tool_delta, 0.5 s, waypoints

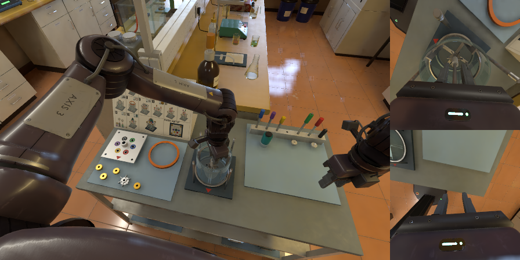R 376 480 200, 0 100 0, 100 0 7, 34. L 72 617 359, 0 100 0, -31 0 95, 28. Base. Camera 752, 0 78 63, 100 0 0

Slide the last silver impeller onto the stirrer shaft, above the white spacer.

R500500500 L500499429 B500500500
